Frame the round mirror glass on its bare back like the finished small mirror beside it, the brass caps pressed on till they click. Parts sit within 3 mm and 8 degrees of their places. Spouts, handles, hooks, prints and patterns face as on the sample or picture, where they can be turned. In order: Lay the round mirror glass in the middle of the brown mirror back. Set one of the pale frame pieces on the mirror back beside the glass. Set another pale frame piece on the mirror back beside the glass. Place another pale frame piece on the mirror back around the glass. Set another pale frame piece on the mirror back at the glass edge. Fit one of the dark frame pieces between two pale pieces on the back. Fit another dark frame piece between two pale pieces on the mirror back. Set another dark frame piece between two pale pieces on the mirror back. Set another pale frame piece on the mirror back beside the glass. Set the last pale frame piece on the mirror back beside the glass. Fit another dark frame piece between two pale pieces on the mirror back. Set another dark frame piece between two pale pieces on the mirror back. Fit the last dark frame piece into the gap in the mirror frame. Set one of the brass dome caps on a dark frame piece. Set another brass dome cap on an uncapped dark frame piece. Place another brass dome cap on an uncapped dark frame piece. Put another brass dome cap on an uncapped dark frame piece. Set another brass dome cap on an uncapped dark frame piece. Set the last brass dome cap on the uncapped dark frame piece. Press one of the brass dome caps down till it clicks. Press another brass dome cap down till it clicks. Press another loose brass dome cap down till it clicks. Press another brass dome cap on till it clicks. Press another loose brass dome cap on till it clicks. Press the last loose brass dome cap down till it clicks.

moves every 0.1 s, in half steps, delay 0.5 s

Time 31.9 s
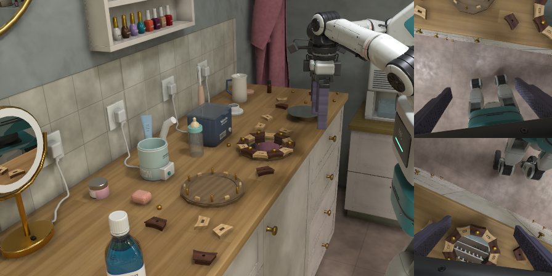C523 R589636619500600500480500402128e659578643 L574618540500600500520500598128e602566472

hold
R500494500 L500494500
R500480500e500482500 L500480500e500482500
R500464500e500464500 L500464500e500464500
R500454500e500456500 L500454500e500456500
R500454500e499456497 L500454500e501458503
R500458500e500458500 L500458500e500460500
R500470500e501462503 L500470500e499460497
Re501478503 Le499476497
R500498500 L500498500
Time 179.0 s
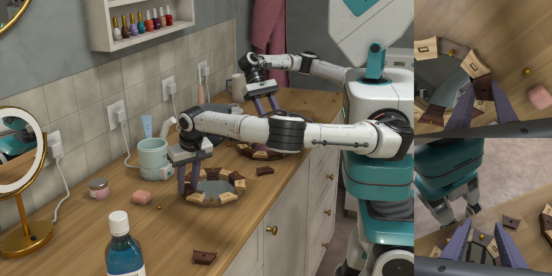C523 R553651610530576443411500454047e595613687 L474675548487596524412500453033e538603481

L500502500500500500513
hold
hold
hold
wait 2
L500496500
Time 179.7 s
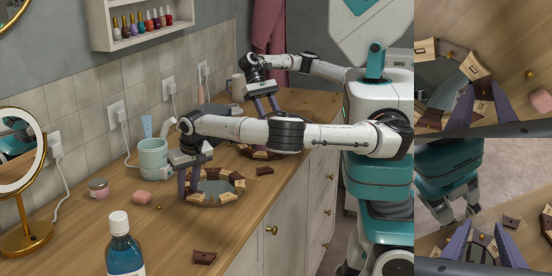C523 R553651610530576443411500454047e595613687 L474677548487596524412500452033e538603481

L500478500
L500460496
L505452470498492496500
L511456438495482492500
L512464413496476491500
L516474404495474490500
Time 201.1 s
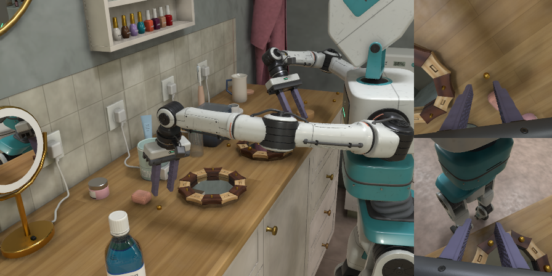C523 R577651625530576443411500454047e622615698 L455668536481597517419494442042e535605490

hold
L498512499500500500492
L498526499
L498538499
L499540497
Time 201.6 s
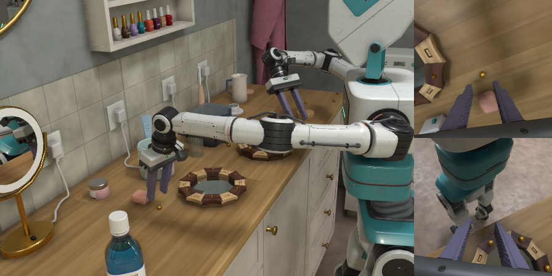C523 R577651625530576443411500454047e622615698 L452671536480596518433500426042e534608493

L500532500500500500496
L500522500
L500512500
L500504500
hold
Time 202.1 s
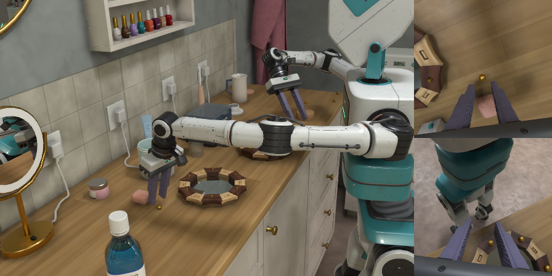C523 R577651625530576443411500454047e622615698 L451676536480596518433500426034e534610493

hold
L500500500500500500470
hold
hold
hold
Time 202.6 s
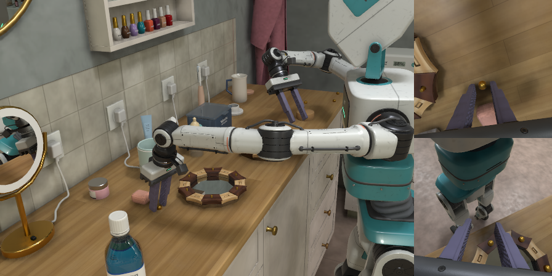C523 R577651625530576443411500454047e622615698 L451681536480596518433500426030e534612493

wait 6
L500496500
L500480500
L503458502
L515436510500506500500
L532424520500512500500
L553432531500518500500
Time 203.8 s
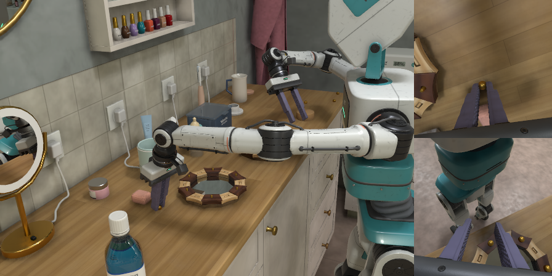C523 R577651625530576443411500454047e622615698 L451681536480596518433500426015e534612493

L570450542500524500500
L575480545499526497500e515474469
L570508542499526497500
L547528530501518498500
L522532514
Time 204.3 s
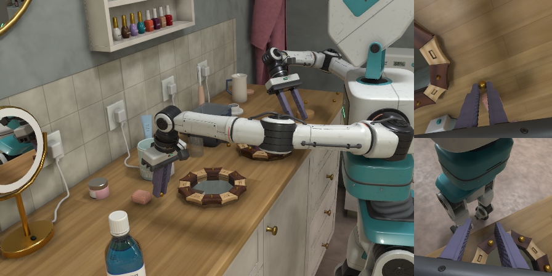C523 R577651625530576443411500454047e622615698 L456666539480596520429500430015e536604488

L507522504
hold
hold
hold
L501510498
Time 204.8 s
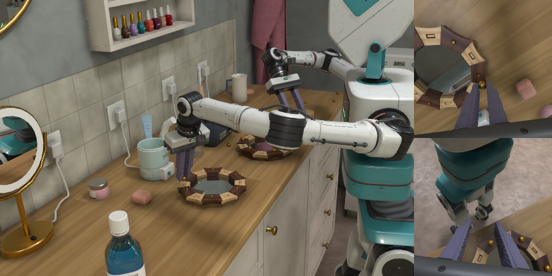C523 R577651625530576443411500454047e622615698 L472665549484596523417499445015e538601483

L501520498500502500500
L499522497
L499516497
L500514500
L500512500
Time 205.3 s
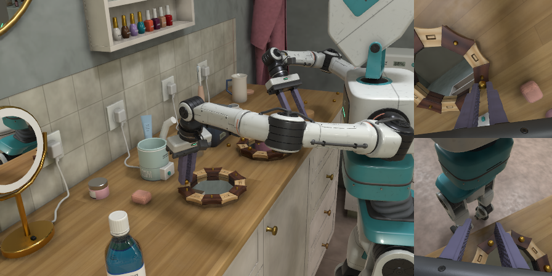C523 R577651625530576443411500454047e622615698 L473668549485596523416500445015e538602482

L500508500
hold
hold
L500500500500500500510
L500500500500500500508
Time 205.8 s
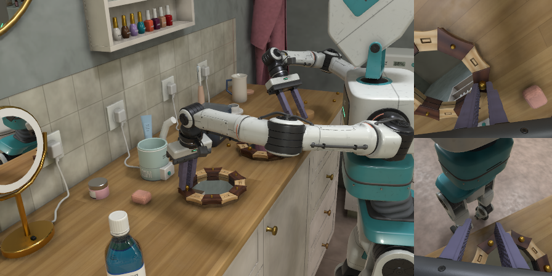C523 R577651625530576443411500454047e622615698 L473672549485596523416500446015e538604481

hold
hold
hold
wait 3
L500498500
L501480503
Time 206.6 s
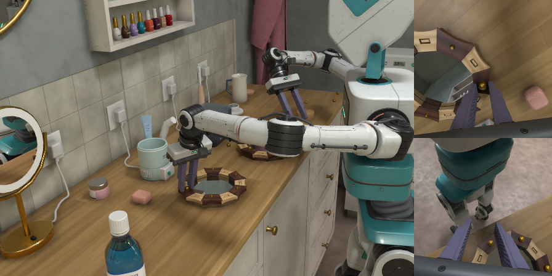C523 R577651625530576443411500454047e622615698 L473673549485596523416500446023e538604481

L502462511500502500500
L508462543507510500500
L516472576515518498500
L520478596519522496500
L525480603519522496500
L534484604515520498500
L540492601512520500500
L546496595508518503500e495496544
